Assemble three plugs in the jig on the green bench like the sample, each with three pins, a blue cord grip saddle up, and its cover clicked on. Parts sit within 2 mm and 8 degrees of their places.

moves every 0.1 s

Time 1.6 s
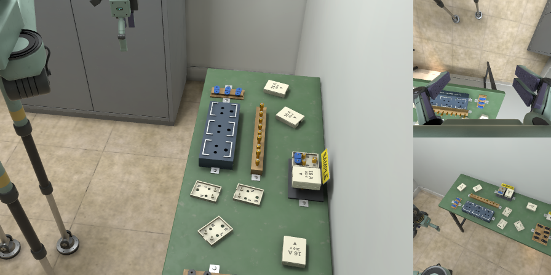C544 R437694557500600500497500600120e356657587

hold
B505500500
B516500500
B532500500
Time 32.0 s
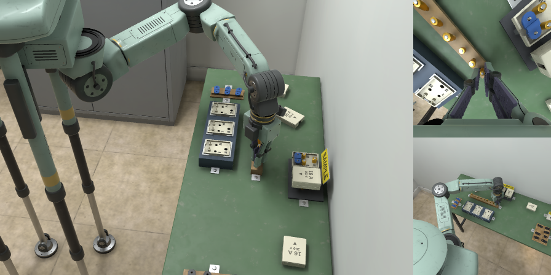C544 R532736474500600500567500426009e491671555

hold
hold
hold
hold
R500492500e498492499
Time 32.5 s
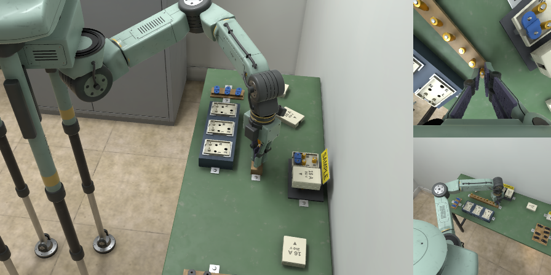C544 R532736474500600500567500426009e491671555

R499482501
R491470505500502500500
R481465511500504500500
R464473520500506500500e476485524
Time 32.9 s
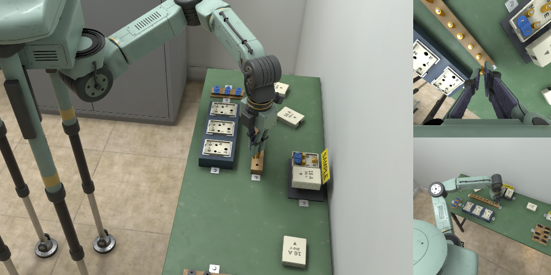C544 R528724477501600500565499424009e487665557

R450488526500509501500e469490532
R448497527500509501500e467497534
R456500524500508501500e471502529
R471502516501505501500
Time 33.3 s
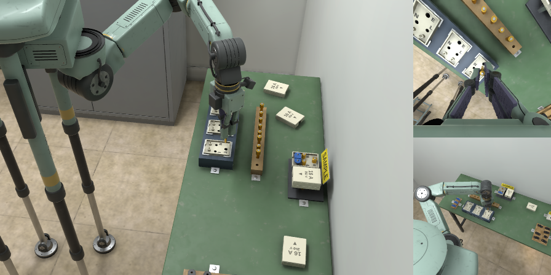C544 R508721487501600499555499416009e473662571

R484502508501503501500
R494502502
R499502501
R500502500
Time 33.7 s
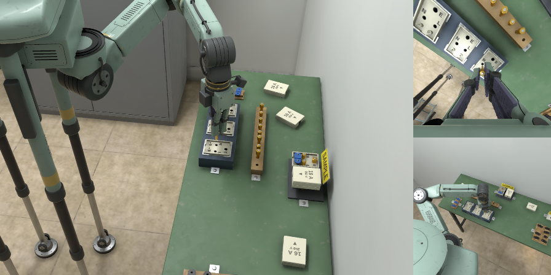C544 R504722489500600500553500415009e471663574

hold
hold
hold
R500505501
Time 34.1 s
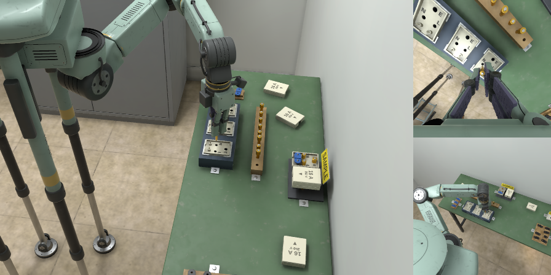C544 R504722489500600500553500415009e471663573

R500510501
R500511500
R500510500
R500511500
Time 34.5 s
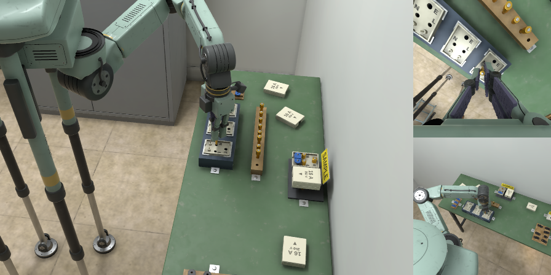C544 R504727490500600500553500415009e472666574

R500512500e500503501
R500511499e501502500
R500510500e501503500
R500508500
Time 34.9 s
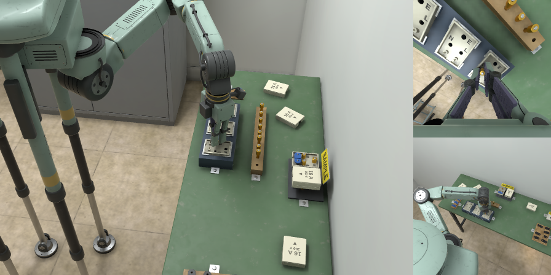C544 R504732490500600500553500415009e473667574

R500505500
hold
hold
hold
R501500500500500500505
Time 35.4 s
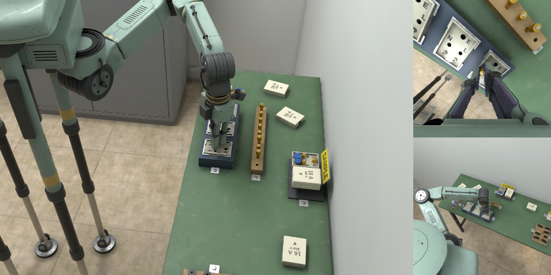C544 R504733489500600500553500415009e473668574

hold
hold
hold
R500497500
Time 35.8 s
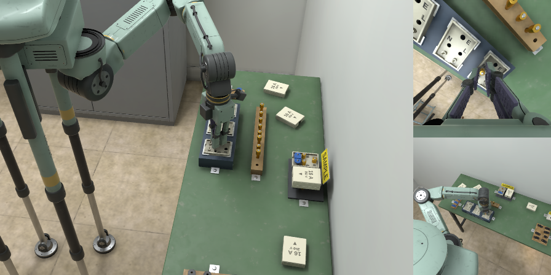C544 R504733489500600500553500415014e473668574

R500490500
R506485498500499500505
R518485495500497500500
R533489491500494500500e515493484
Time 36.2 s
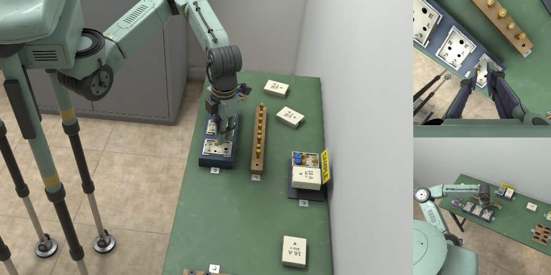C544 R510727488500600500555500417019e474666572

R547495487500492500500e523496477
R551500486500491500500e525499474
R547504488500492500500
R534509491500494499500
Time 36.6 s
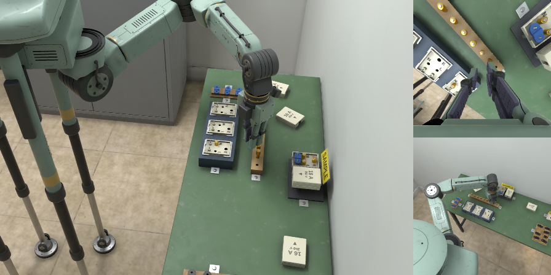C544 R530727482499600500565501424019e484666562

R520517495500496499500
R509519498
R503514499
R500507499500500499490
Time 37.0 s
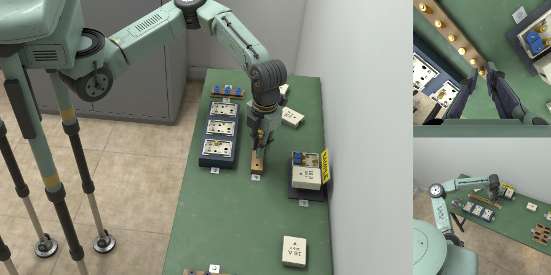C544 R534734481499600500567501426019e488670559

hold
hold
hold
hold
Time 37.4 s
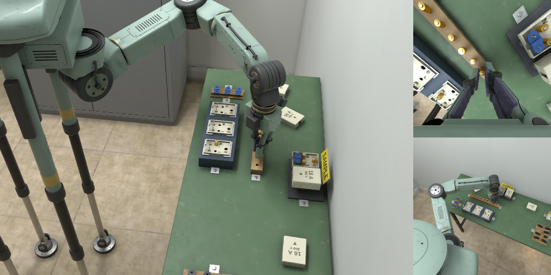C544 R533734481500600500567500426011e488670559

hold
hold
hold
R500493500e498494500
R499485501e497490500
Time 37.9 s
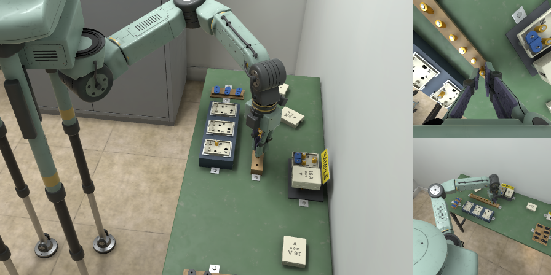C544 R533732481500600500567500426011e487669559

R497473501500501500500e495486501
R491466501500502500500e492484503
R475472504500505500500e486486510
R460484507500509500500e481491518
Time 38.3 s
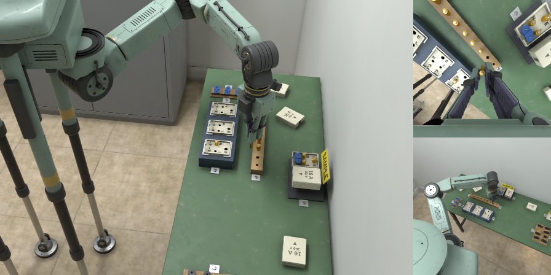C544 R526720483500600500562500422011e483663561

R456494508500510500500e480496520
R461499507500509501500e483499517
R473501504500506501500
R486501502500503501500
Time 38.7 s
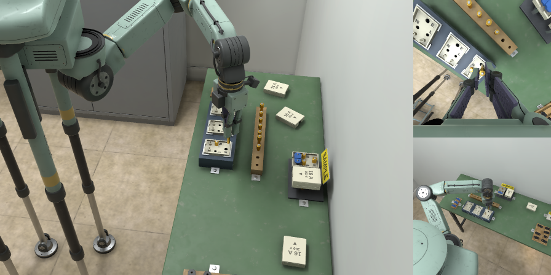C544 R511719485501600500553500415011e476662568

R495502500
R499502500
R500502500
hold
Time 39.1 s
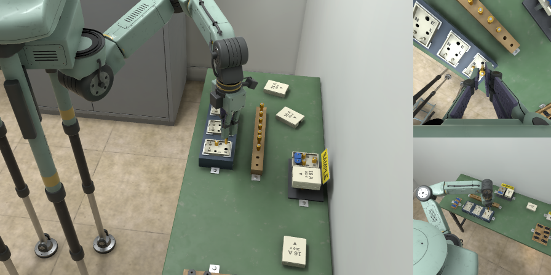C544 R511720485500600500553500415011e476662569

hold
hold
R500505501
R501510501
R501512501
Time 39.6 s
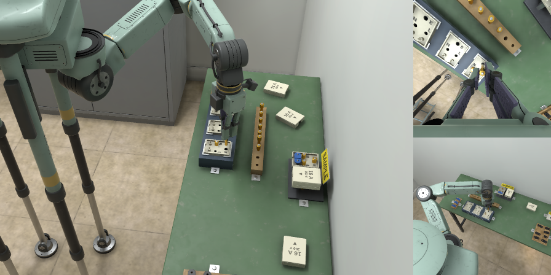C544 R511722486500600500553500415011e476664569

R500511500
R500512500
R500514500e501503501
R500515499
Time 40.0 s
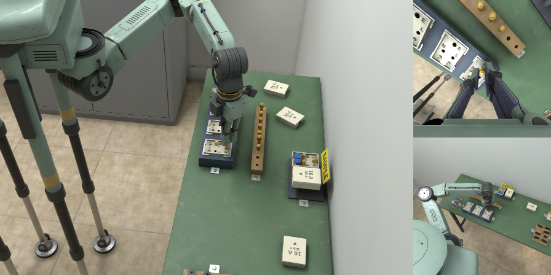C544 R511728486500600500553500415011e477666569

R500514499
R500511500
R500507500
hold
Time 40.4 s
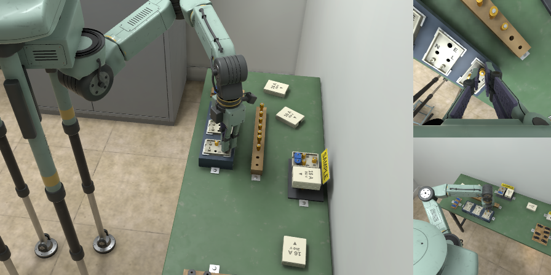C544 R511733486500600500553500415011e478668569

hold
hold
R500500500500500500504
hold
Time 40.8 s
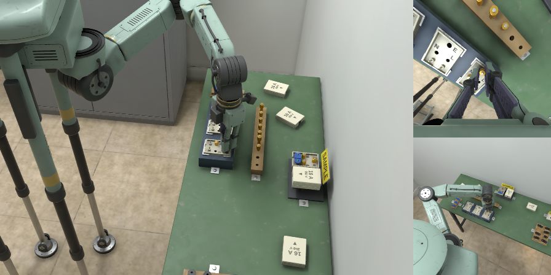C544 R511733485500600500553500415012e478668569

hold
hold
R500496500
R500488500
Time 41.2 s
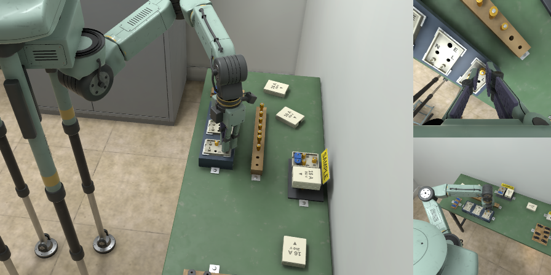C544 R511731485500600500553500415015e478668569

R509486502500498500503e499492498
R524490504500495500500e503495495
R538496505500492500500e508500492
R547500506500490500500e512503489
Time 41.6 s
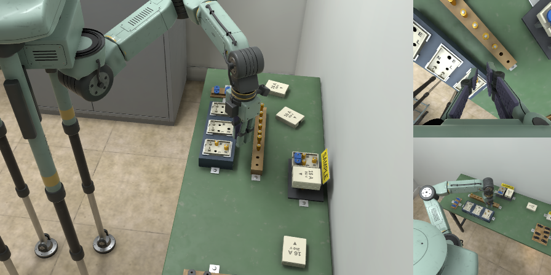C544 R523728487500600500560500420018e479666567

R544507506500490500500e513505488
R529517504500494499500
R516521503500497499500
R506516501
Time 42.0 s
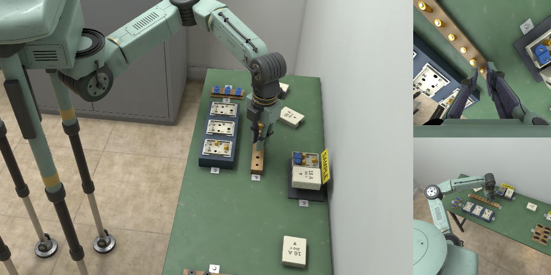C544 R534734489499600500567500426018e484670564

R501508500
R499503500
hold
hold
R500500500500500500489
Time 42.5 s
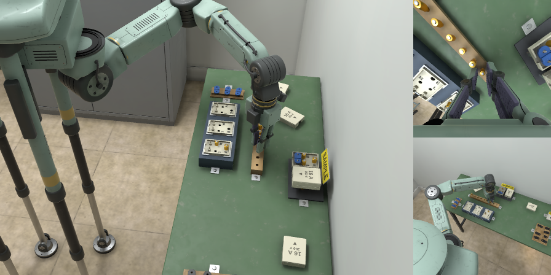C544 R534736489500600500567500425018e484672564

hold
hold
hold
hold
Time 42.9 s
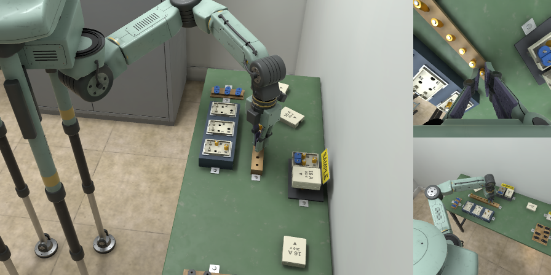C544 R534736489500600500567500425010e484672564

hold
hold
hold
R500492500
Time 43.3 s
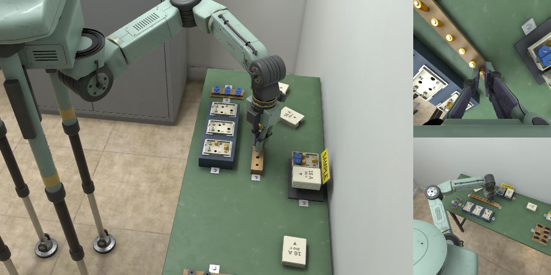C544 R534735489500600500567500425009e484672564

R499483500
R491471498500501500500e494483500
R479465496500503500500e489477503
R460472493500507500500e486482508
